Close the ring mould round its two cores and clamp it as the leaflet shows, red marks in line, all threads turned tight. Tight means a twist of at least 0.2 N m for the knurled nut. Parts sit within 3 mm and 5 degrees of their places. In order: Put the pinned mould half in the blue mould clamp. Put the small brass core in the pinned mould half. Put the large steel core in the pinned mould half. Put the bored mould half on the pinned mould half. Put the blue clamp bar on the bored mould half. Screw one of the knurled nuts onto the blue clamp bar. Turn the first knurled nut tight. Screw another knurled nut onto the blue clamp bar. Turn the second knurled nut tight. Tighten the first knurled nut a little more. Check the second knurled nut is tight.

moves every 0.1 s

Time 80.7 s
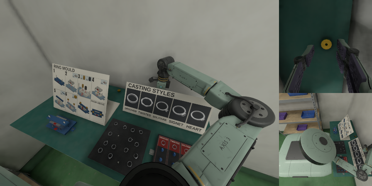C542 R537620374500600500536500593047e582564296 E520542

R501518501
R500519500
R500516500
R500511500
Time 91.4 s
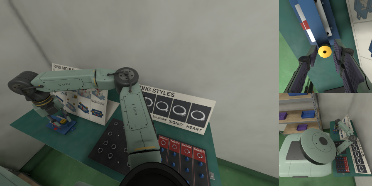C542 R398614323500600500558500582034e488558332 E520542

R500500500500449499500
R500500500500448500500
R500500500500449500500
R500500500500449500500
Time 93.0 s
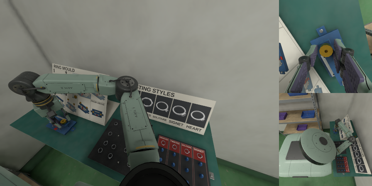C542 R398614323500600500437500423034e487569334 E520542

R500500500500451500500
R500500500500458499500
R500500500500468500500
R500500500500482500500
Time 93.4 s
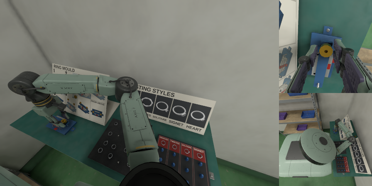C542 R398614323500600500487500401034e487570334 E520542

hold
hold
R500500500500513500466
R500500500500527500500e499501500
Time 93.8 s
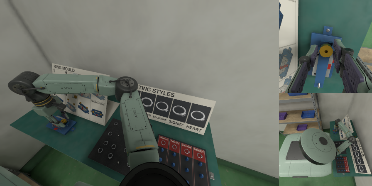C542 R398614323500600500476500403030e487570334 E520542

R500500500500541500500
R500500500500550500500
R500500501500554500500
R500500501500556500500
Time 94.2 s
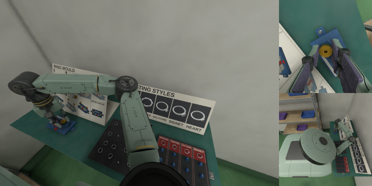C542 R398614323500600500417500444025e487569334 E520542

R500500501500556500500
R500500501501555500500
R499500501501555500500e500496499
R499500501500555500500
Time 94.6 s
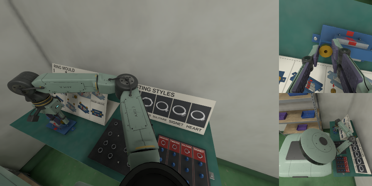C542 R398614323500600500403500524025e487566334 E520542

R499500501500555500500
R500500501501554500500
R500500502501555500500
R500500502500555500500
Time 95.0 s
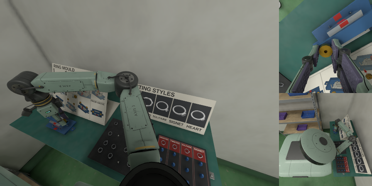C542 R398614323500600500451500587024e488563333 E520542

R500500502500556500500e502496500
R500500502501556500500
R500500502501555500500
R500500502500557500500
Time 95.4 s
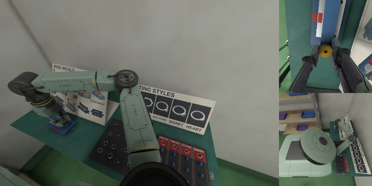C542 R398615323500600500532500595024e488561333 E520542

R500500502500556500500
R500500502500554500500
R500500502500556500500
R500500502501555500500
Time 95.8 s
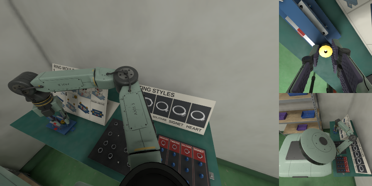C542 R398615323500600500591500541024e488557332 E520542

R500500502501556500500
R500499502500554500500
R501499502500544500500e500494498
R501499501501531500510
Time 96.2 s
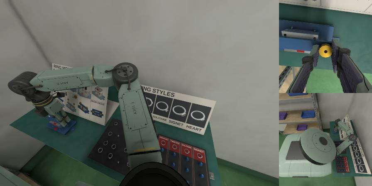C542 R398614323500600500596500471024e489553331 E520542

R500499501501507500509
R500499501500481500500
R500500500500461499500
R500501500500450499500
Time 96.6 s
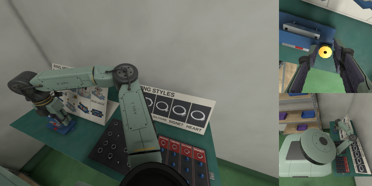C542 R398614323500600500600500504034e489554331 E520542

R500500499500445500500
R500500500500444500500
R500500501500445500500
R500500500500444500500
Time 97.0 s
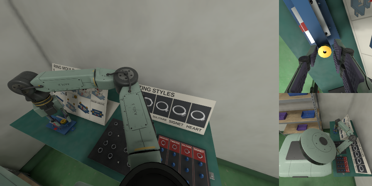C542 R398614323500600500564500577034e488558332 E520542

R500500500500445500500
R500500500500445500500
R500500499500446500500
R500500500500445500500
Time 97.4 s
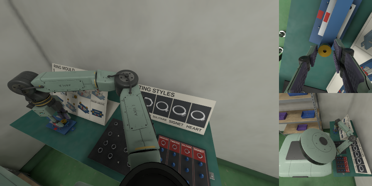C542 R398614323500600500487500599034e488561333 E520542

R500501500500445500500
R500501500500445500500
R500500500500445500500e497509501
R500499500500444500500
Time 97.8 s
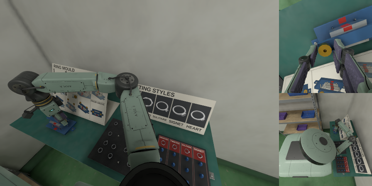C542 R398614323500600500418500557034e488565334 E520542

R500500500500445500500
R500500500500444500500
R500500500500445500500
R500500500501445500500
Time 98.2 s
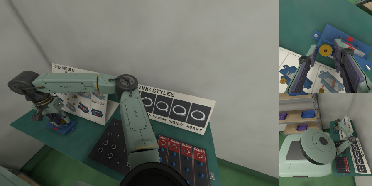C542 R398614323500600500403500478034e487567334 E520542

R500500500501445500500
R500500500500446499500
R500500500500445499500
R500500500500447500500e500508501
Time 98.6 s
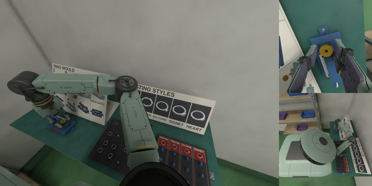C542 R398614323500600500450500413034e487569334 E520542

R500500500500456500500
R500501500500466500500
R500500500500482500500
R500500500500494500500
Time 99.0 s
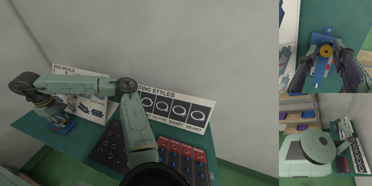C542 R398615323500600500489500401034e486571334 E520542

hold
hold
R500500500500512500466
R500500500500526500500
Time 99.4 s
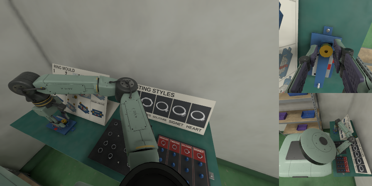C542 R398615323500600500477500403030e486571334 E520542

R500500500500538500500e504486499
R500500500500547500500e503480498
R500500501500551500500
R500499501500551500500
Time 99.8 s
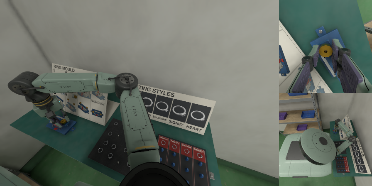C542 R398614323500600500420500439025e487565334 E520542

R500499501500551500500
R500499501500552500500
R500499501501552500500
R500499501501551500500
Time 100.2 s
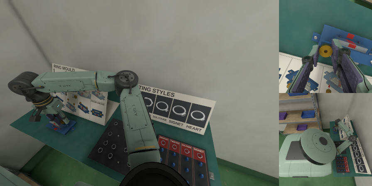C542 R399614323500600500401500512025e488562333 E520542

R499499501500551500500
R499499501500552500500
R499499501501551500500
R500499501501552500500
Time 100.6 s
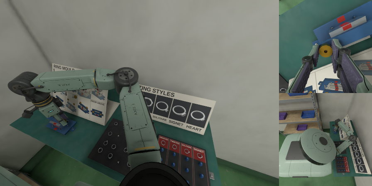C542 R398614323500600500438500578025e488558332 E520542

R500499502500551500500e499496499
R500499502500551500500e500500500
R499499502501551500500
R500499502501552500500
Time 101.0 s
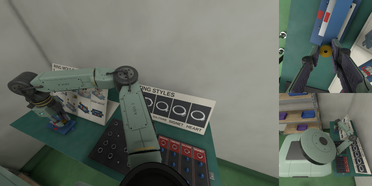C542 R398614323500600500509500600025e488557332 E520542

R500499502500551500500
R500499502500552500500
R500499502501551500500
R500499502501551500500
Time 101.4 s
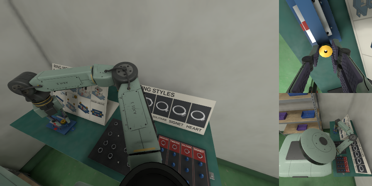C542 R398615323500600500576500565025e489552331 E520542

R500499502501551500500
R500499502501551500500e500494498
R500499502500551500500e500500500
R500499502500550500500e500506502
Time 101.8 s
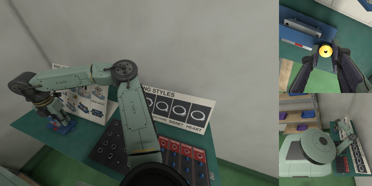C542 R398615323500600500600500494025e489550330 E520542

R501499502501542500500
R501499502501529500510
R501499501500506500509
R500499501500482500500
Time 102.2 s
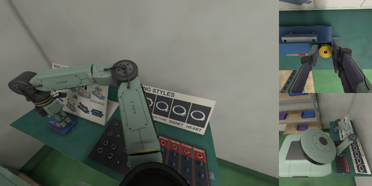C542 R398614323500600500595500467031e489550330 E520542

R500499500500464500500
R500500500501453500500e499513504
R500500500501450500500
R500500500500449499500
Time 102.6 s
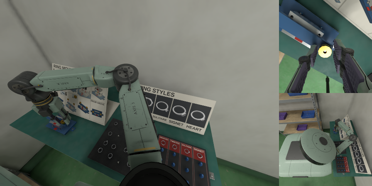C542 R398614323500600500594500535034e489554331 E520542

R500500500500448500500
R500501500500449500500
R500500500500448500500
R499500499500449500500
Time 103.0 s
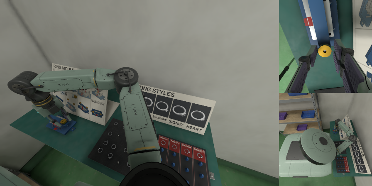C542 R398614323500600500542500591034e488558332 E520542

R500500500500449500500
R500500500500449500500
R500500500500449500500
R500500500500449500500
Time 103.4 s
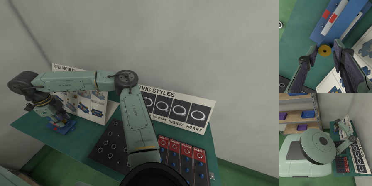C542 R398614323500600500467500595034e488561333 E520542

R500500500500449500500
R500500500500449500500
R500500500500449500500
R500500500500448500500
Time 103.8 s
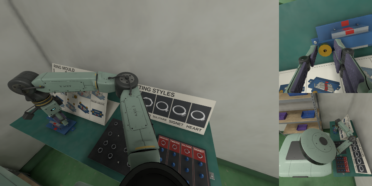C542 R398614323500600500411500545034e488564333 E520542

R500501500500448500500
R500500500501449500500
R500500500501449500500e498508501
R500500500500448500500
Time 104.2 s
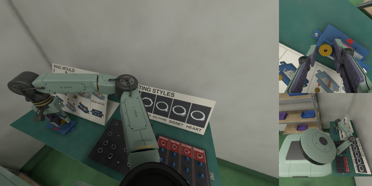C542 R398614323500600500405500470034e487567334 E520542

R500501500500449499500
R500500500500449500500
R500499500500450500500
R500500501500450500500
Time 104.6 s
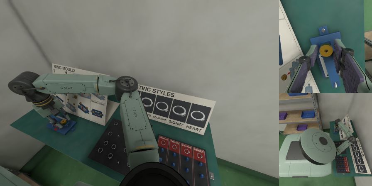C542 R398614323500600500452500412034e487569334 E520542

R500500500500458500500
R500500500500469500500
R500500500500483500500
hold
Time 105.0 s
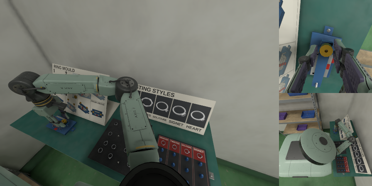C542 R398614323500600500489500401034e487570334 E520542

hold
R500500500500512500466
R500500500500525500500
R500500500500538500500e500500500
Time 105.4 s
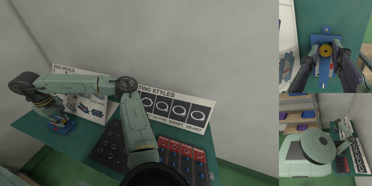C542 R398614323500600500465500406026e487570334 E520542

R500500501500547500500
R500500501500552500500
R500500501500552500500
R500500501500552500500
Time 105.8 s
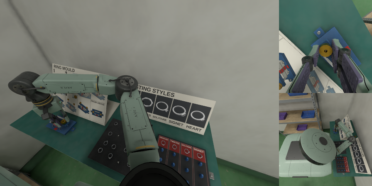C542 R398614323500600500410500457025e487568334 E520542

R500500501501552500500
R500500501501552500500
R500500501500553500500
R500500501500552500500e499496499
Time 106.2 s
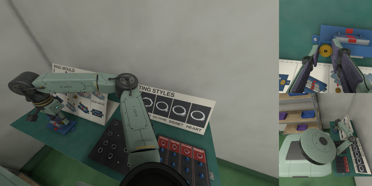C542 R398614323500600500406500533025e488566334 E520542

R499500501500552500500
R499500501500552500500
R499500501500552500500
R500500501500552500500
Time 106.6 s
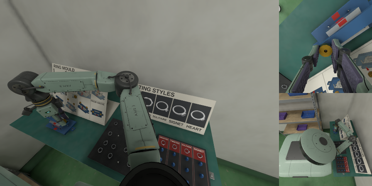C542 R398614323500600500456500590025e488563333 E520542

R500500502500552500500
R500500502500552500500e499494499
R499500502500552500500
R499500502500553500500
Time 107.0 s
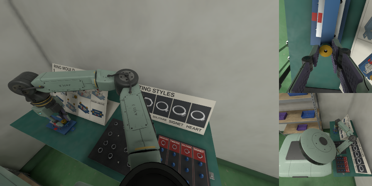C542 R398614323500600500532500595025e488560333 E520542

R500500502500553500500
R500500502500552500500
R500500502500552500500
R500500502500551500500
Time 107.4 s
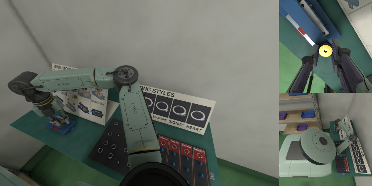C542 R398614323500600499589500545025e488556332 E520542

R500500502501552500500
R500500502501551500500e500493498
R500499502500549500500
R500499502500542500500
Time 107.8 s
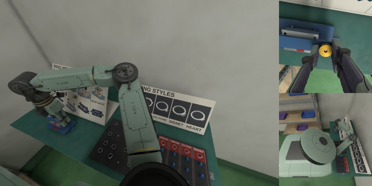C542 R398614323500600499596500472025e489553331 E520542

R500499502501530499510
R500499502501506499509
R500500501500482500500
R500500500500463500500
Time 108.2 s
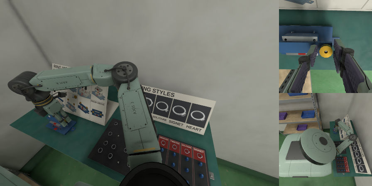C542 R398614324500600500597500474034e488552330 E520542

R500500499500452500500
R500500499500448500500
R500500500500449500500
R500500500500448500500
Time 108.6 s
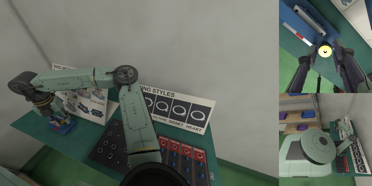C542 R398614323500600500587500549034e488556332 E520542

R500500500500448500500
R500501500500448500500
R500500500500448500500
R500500500500447500500
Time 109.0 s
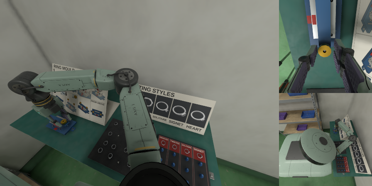C542 R398614323500600500528500596034e488559333 E520542

R500500500500447500500
R500500500500448500500
R500500500500449500500
R500501500500448500500
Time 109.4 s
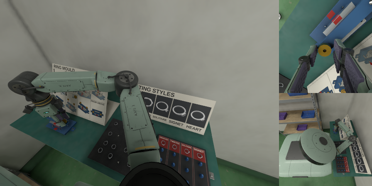C542 R398614323500600500453500588034e488562333 E520542

R500500500500449500500
R500500500500447500500
R500500500500448500500e498509501
R500500500500448500500
